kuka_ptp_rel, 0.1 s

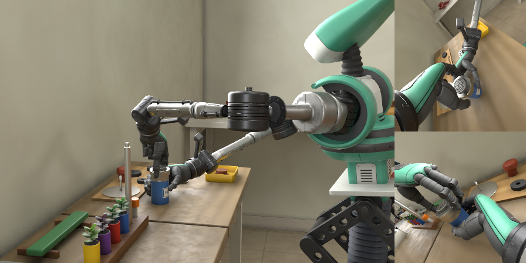R joints 74 -2 -95 56 -150 -6 -58, 537 298 908, -24 94 -25, 97 25 0, 47, tips 15 17 124, 22 78 125, 4 79 125, -12 79 122, -28 75 109. L joints 112 64 -110 83 129 -65 -63, 537 302 962, 0 1 -100, -33 94 1, 67, tips 14 -6 124, 24 -88 125, 7 -88 126, -10 -40 62, -21 -39 56. Torso joints 239. Base. Camera -210 1548 1364, 44 -88 -19, -89 -45 0

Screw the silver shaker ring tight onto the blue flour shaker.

R: PTP_REL {A1 -0.02, A2 0.03, A3 0.04, A4 0.06, A5 -0.02, A6 0.03, A7 -0.03}
R: GRIP(31.9)
L: PTP_REL {A1 2.05, A2 2.33, A3 -1.63, A4 5.17, A5 -8.58, A6 4.42, A7 15.30}
L: GRIP(67.2)
